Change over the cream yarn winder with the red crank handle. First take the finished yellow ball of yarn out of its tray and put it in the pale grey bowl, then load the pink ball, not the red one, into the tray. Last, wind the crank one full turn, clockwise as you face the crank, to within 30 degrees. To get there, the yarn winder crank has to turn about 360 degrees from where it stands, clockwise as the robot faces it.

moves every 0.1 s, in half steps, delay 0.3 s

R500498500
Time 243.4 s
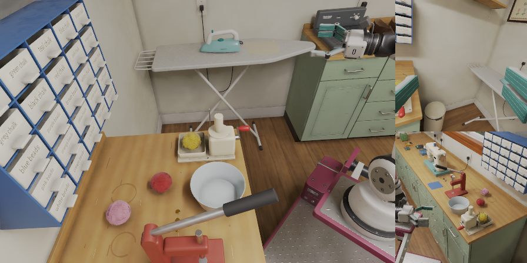C542 R596586451413507548546480586120e624529355

hold
R492502501503496496500
R477508502506488489500
R459514503511480482500
R445520502516474477500
R433526500519468471500
R423534496524460466500
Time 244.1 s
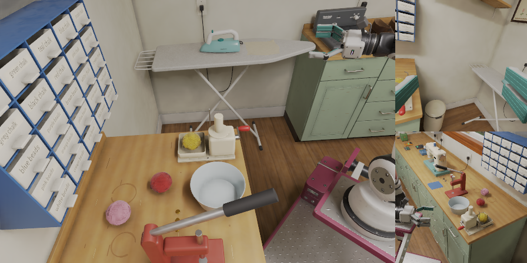C542 R592588451410511543539474588120e623529358

R412542492531450463500e460512544
R405548487538444460500e449516546
R398554482542438461500e444518541
R396558477545430461500e438522540
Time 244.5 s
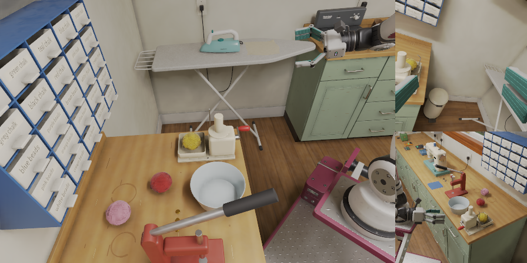C542 R578594450406525524511456589120e620531364

R393560473549422462500e429526536
R398560470551420464500e422528527
R396560467553416467500e415532519
R398558468554412471500e413534511
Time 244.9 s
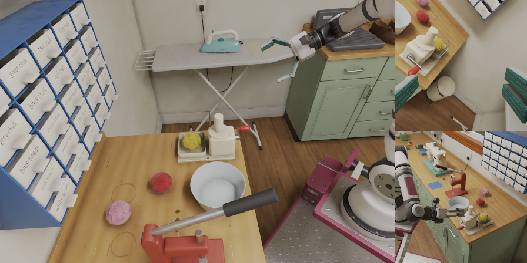C542 R556606447414550491456436563120e608535374

R398554466551410475500e410538502
R400548466549412478500e412538492
R405540465546416482500e418536483
R405534463544416483500e421538476
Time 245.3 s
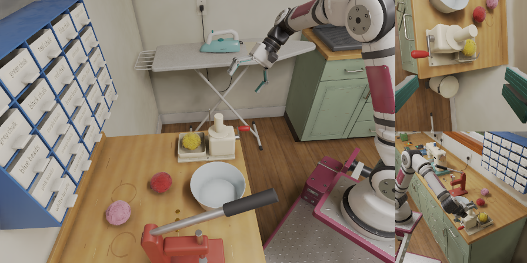C542 R533620440444577470420440495120e590542379

R409528463539422485500e426538473
R417522465535430488500e434534470
R425514466530438489500e445530468
R431510465526444490500e451530467
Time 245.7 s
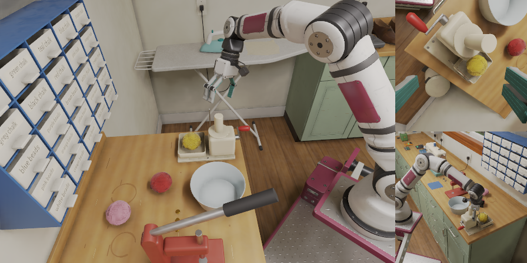C542 R508631431481595476446470422120e567553374

R442506469522454492500
R456504476517466495500
R471500483511476498500
R484498489506486499500
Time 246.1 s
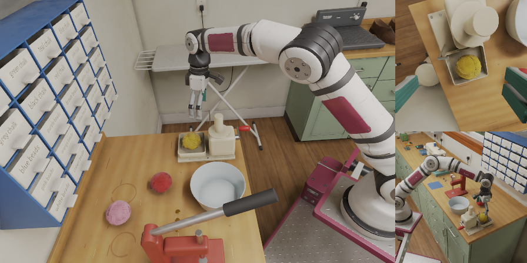C542 R493634424496599491482490402120e558558369

hold
hold
hold
hold
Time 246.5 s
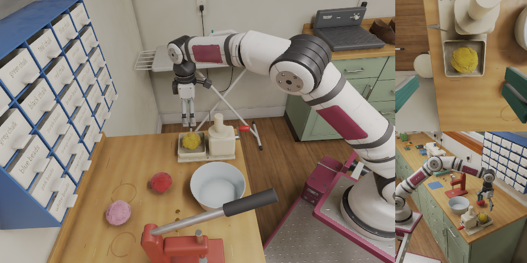C542 R485636420500600500502500400120e553561365

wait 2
R504494499
hold
R504494499
hold
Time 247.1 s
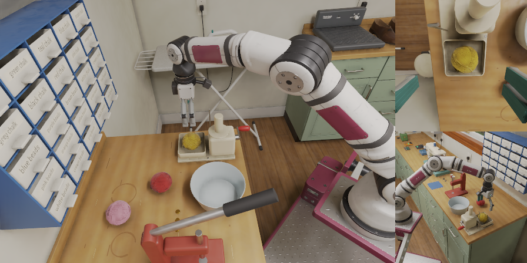C542 R485635420500600500502500400120e553561365

hold
R502514498500500500480
R501534496
R497556491500498500500
R497568491500496500500
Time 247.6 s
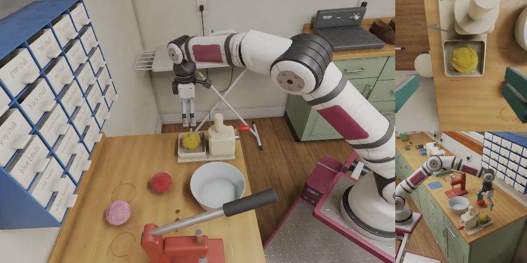C542 R486635420500600500502500400120e553561365

R497578491
R499576494
R501564496
R502550498
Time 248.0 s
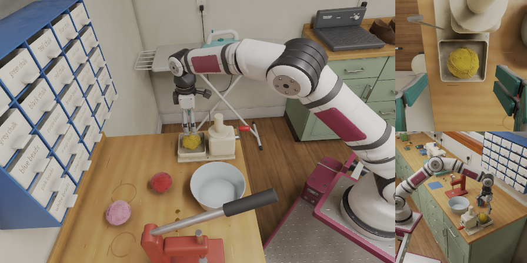C542 R485647418500600500503500400100e551563365

R502536498
R502526498
R502510500
hold
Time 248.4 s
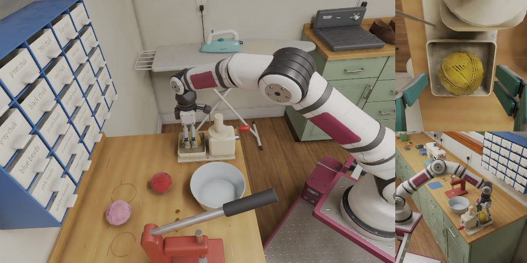C542 R484662418500600500504500400100e547568366

hold
R502496500500498500460
hold
hold
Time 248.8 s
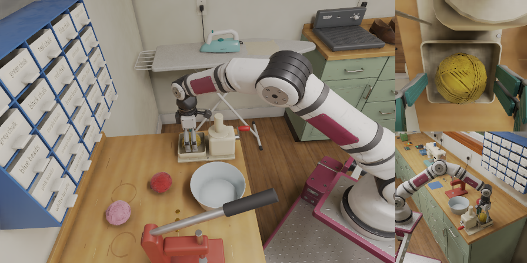C542 R484666417500600500503500400100e547569366

hold
hold
hold
hold
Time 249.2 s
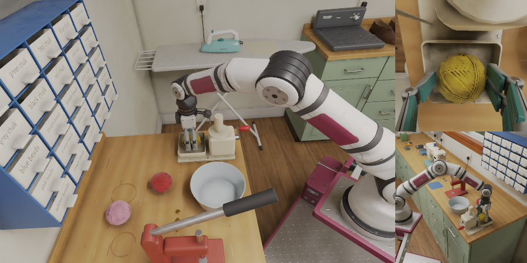C542 R484666418500600500504500400073e547569366

hold
hold
hold
hold
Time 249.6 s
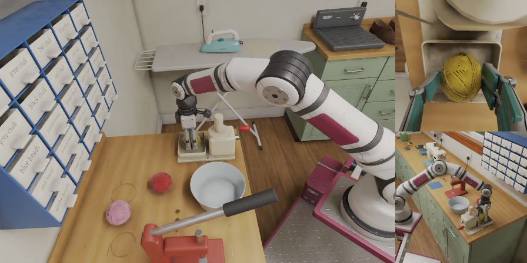C542 R484666418500600500504500400064e547569366

R503476496
R504450491
R505422474
R508414453500502502500
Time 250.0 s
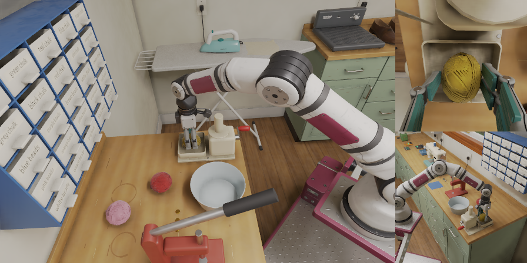C542 R484664417500600500504500400062e547568366

R511424429501504506500
R512440409502504511500
R518456402501504514500
R526462401501506518500
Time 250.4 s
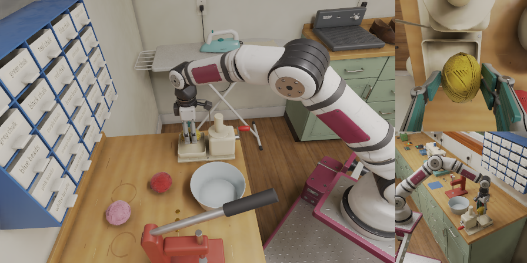C542 R485648407498600500503500400062e554558358

R536464403502508521500
R545464408503508519500
R556466413501506518500
R565472422501506516500
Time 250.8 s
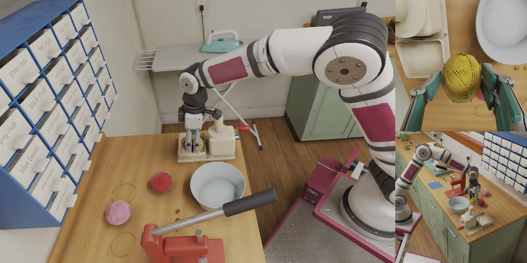C542 R490640386485599503498503400062e570543345

R566490426501506514500
R559510433500504512500
R538528458
R520536481500500502500
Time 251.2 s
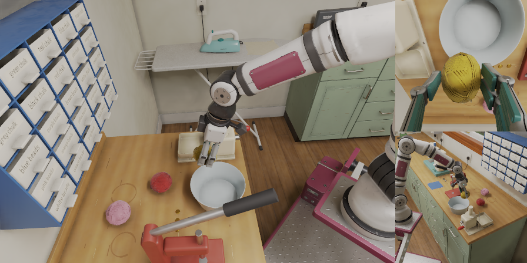C542 R502635370473596506493504400062e588534339

R507524495
hold
hold
R500498500
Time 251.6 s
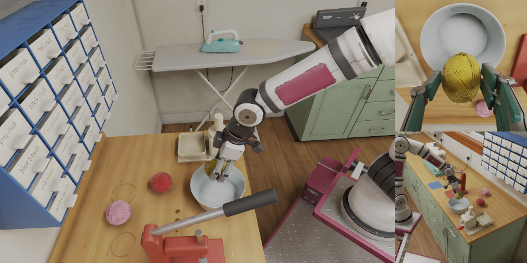C542 R509642362469595506492504400062e596531338

R500502500
R502518500
R502540500
R502564502
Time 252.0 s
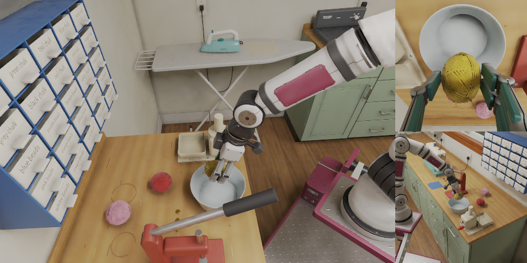C542 R509642362469595506492504400062e596531338

R502578502
R502574502
R504560503
R504542503
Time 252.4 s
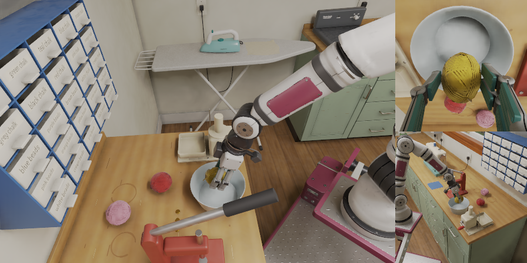C542 R509656362469595506492504400062e586535338

R504528501500500500527
R502512500
hold
hold
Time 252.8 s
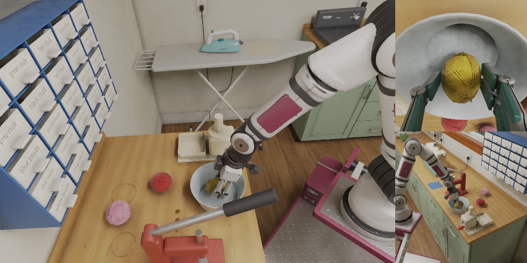C542 R509667362469595506492504400062e578538340

hold
hold
hold
hold
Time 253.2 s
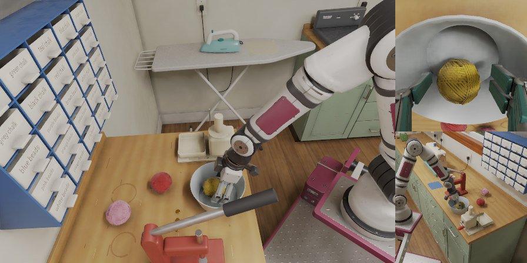C542 R509667362469595506491504400089e578538341

R500498500
hold
hold
hold
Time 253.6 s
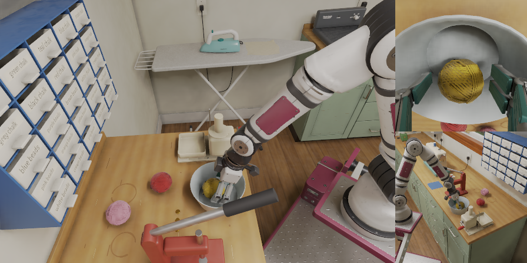C542 R509667362469595506492504400089e578538341

R502472500
R500444500
R494418499
R480408496500500500511
R451422491498498500500
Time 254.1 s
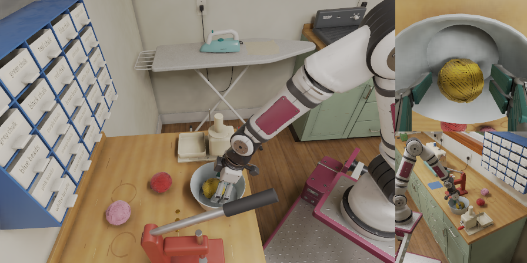C542 R509666362469595506492504400089e579538340

R420446484498494502500
R404480479497490504500
R396502477495486505500
R396516477495486505500
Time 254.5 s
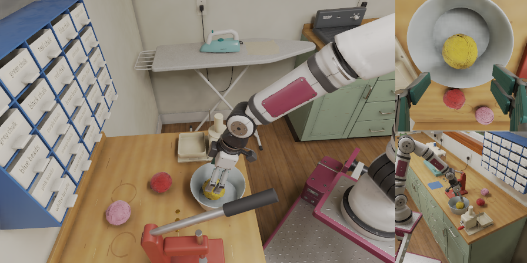C542 R503648361469595505492503400098e587534337

R392518477495486505500
R395518475495484507500e422552504
R392516477493484507500
R396516477495486507500
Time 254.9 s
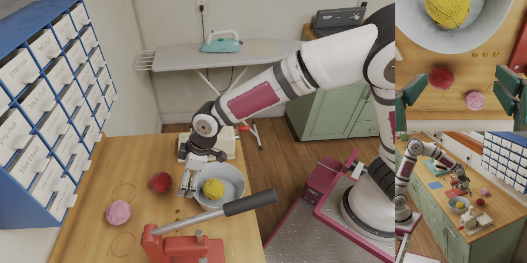C542 R478648355466594499503500400100e569544336

R396516477495486507500
R398516478495488505500
R406516481497492506500
R426512485497496504500
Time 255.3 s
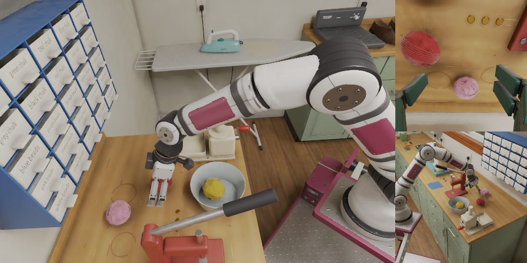C542 R458652351464593492513496401100e556553338

R449508489
R474502495
hold
hold
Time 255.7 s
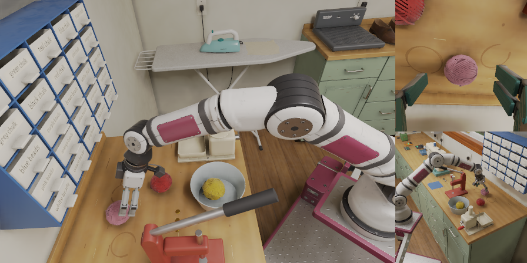C542 R437656346463592487519494402100e542569339

hold
R496514497
R489534496
R483548495
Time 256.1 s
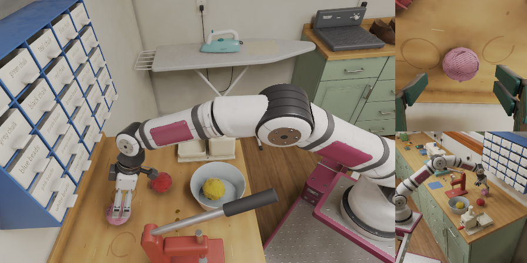C542 R434656346462592487519494402100e540573339

R481548495
R485540493
R491526496
R496512497
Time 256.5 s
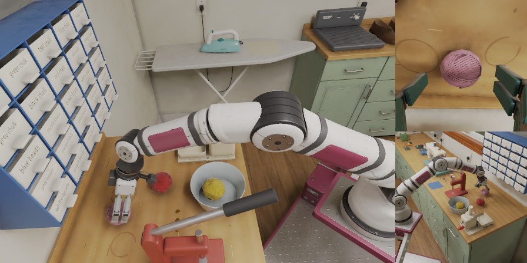C542 R431665345462592487519494402100e535580340

R502500500
hold
R502494500500500502460
hold
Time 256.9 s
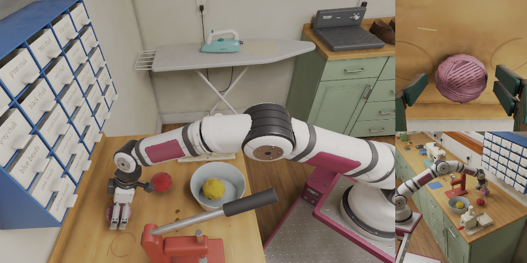C542 R428671344462592487519494402100e534584340

hold
hold
hold
hold
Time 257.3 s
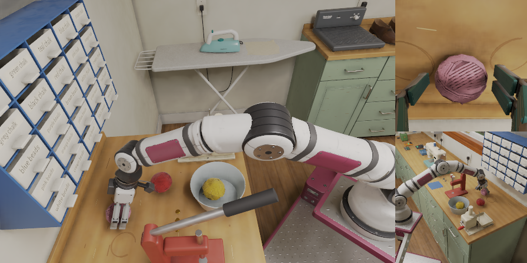C542 R428671344461591487519494402088e534583340

hold
hold
hold
hold
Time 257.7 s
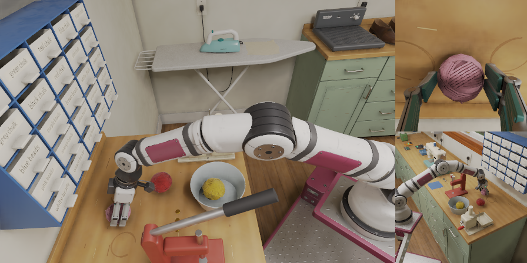C542 R428670344461591487519494402070e534583340

hold
R512478502
R525454509
R536426527
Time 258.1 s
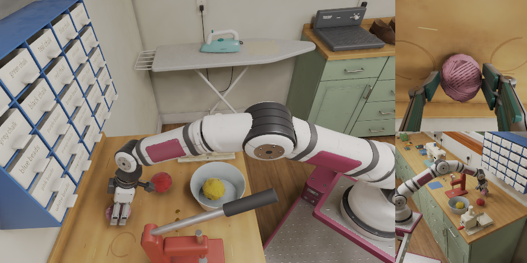C542 R428670344461591487519494402064e534583340

R543418544
R547426565
R548444582500500498500
R544462593501500494500
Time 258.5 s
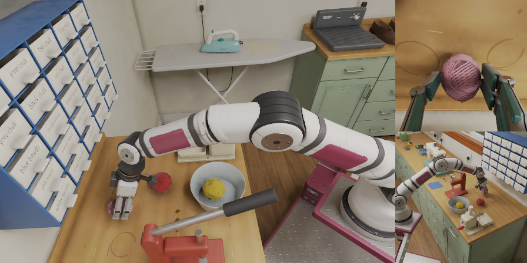C542 R433662347461591487519494402062e538575341

R541472601502502490500
R543478603505506485500
R547480600505508481500
R554480595506508479500
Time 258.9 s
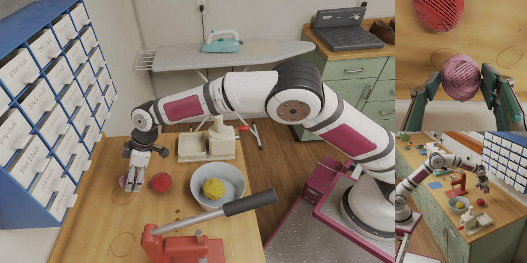C542 R443649366463592487519494402062e546565351

R561480592506508479500
R570478588506508477500
R575478580506508477500
R582480578506508479500e508494514
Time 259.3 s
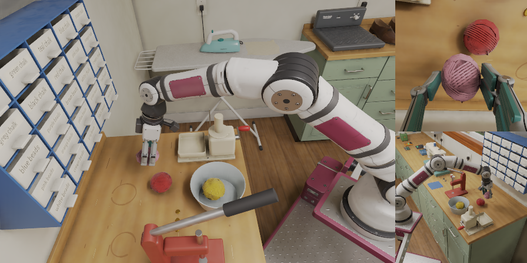C542 R454646388476597492513495401062e547566358

R582484576506508479500e510494514
R577504569505506483500
R568524563504504487500
R542538538
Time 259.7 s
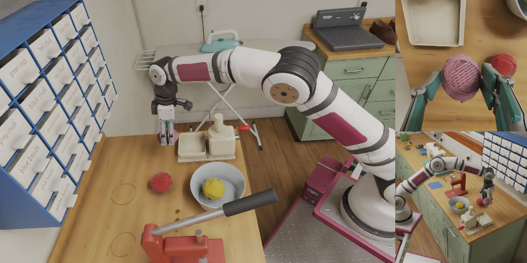C542 R468642404490599497507498400062e549565361

R521538518
R508522503
hold
hold
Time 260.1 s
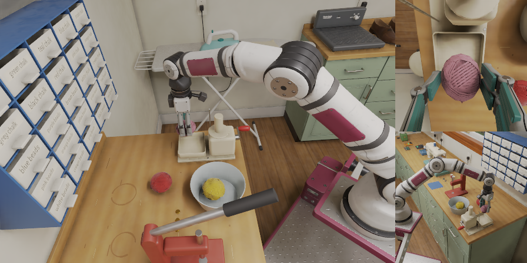C542 R482648417500600500504500400062e550565366

hold
hold
hold
R502516500
R502536500
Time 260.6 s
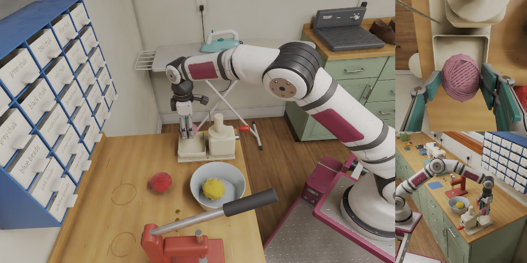C542 R482650417500600500504500400062e550565366

R502546498
R502544498
R502538498
R502526500500500500526
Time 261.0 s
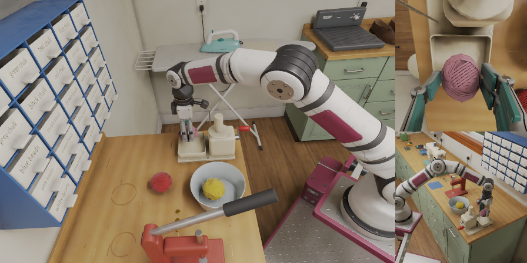C542 R482657417500600500504500400062e548567366

R502510500
hold
hold
hold
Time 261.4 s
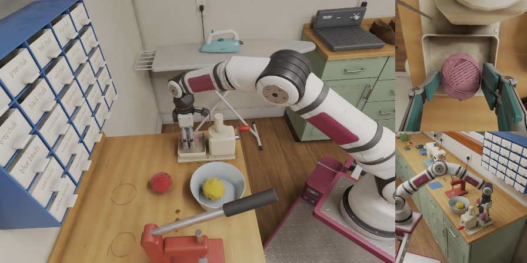C542 R482664417500600500504500400084e547569367

hold
hold
hold
hold
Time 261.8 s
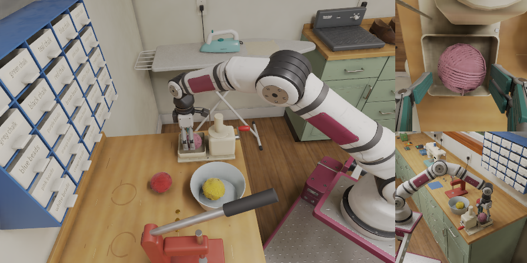C542 R482664417500600500504500400088e547569367

hold
R504472501
R506444501
R506418499
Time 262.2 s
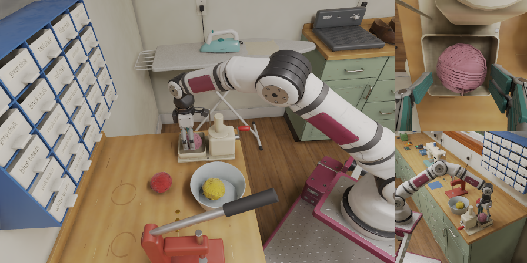C542 R482664417500600500504500400088e547569367

R508400499500500500473
R508388499
R512386500
R524394502499500504500
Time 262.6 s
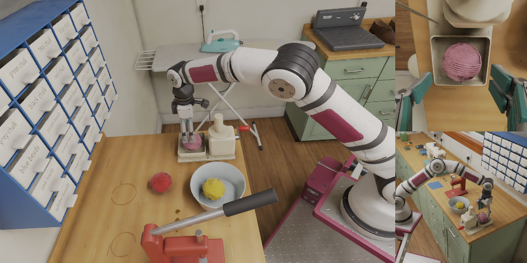C542 R483651417500600500504500400087e549565366

R541400507499500508500
R567418512500500512500
R589440516499500516500
R602466518499500518500
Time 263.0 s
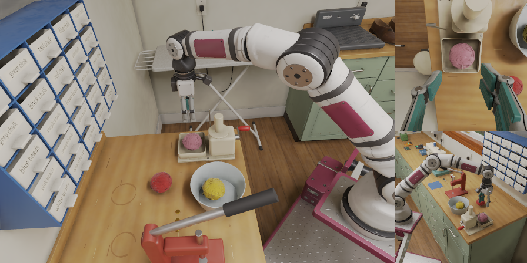C542 R486628418498600500504500400061e556558365

R606486519499500518500
R609498517499500518500
R609504517497500516500
R603518516497500516500
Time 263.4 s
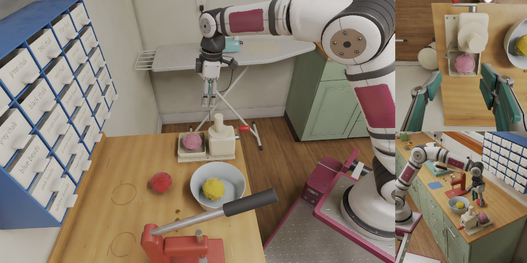C542 R505617421485599500504500400061e574543362

R599536516499500518500
R583558511499500518500
R572576509499500516500
R554586506500500512500
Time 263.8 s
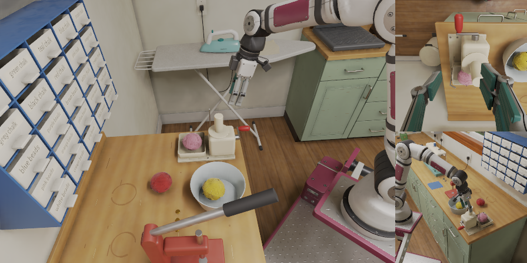C542 R531622425470595499504500400061e597533359

R540586503501500508500
R530572501
R522548502
R512522500
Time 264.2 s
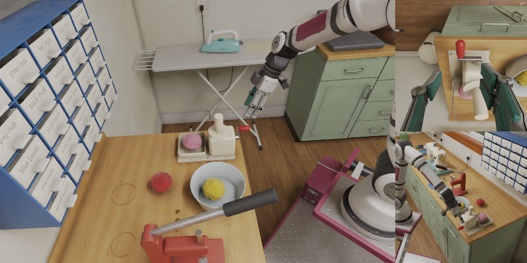C542 R542638427461592499504500400061e600533361

hold
hold
R502498500
hold
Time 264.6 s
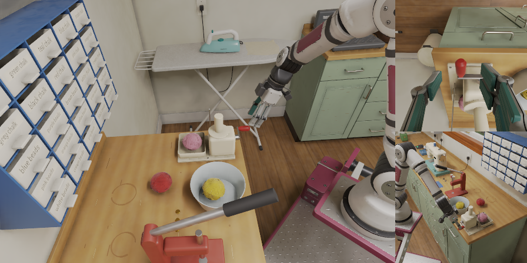C542 R546647427461592499504500400061e598534366

R500500500500500500490
R492516501
R484534499
R480548500
R480550500500502500500
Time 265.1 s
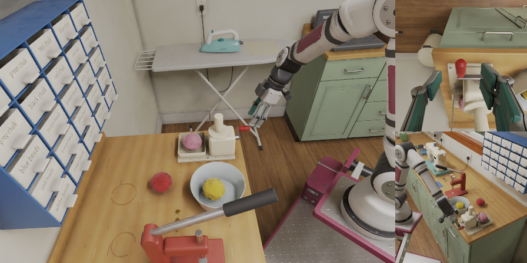C542 R546648427461592499504500400055e596535367

R484542501
R490528500
R496512501
R500502500
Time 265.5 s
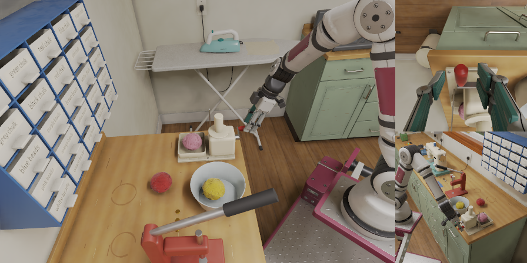C542 R542658427461592499503500400051e591538371

hold
R500496500500500500460
R500496500500500500460
R502498500500500500460
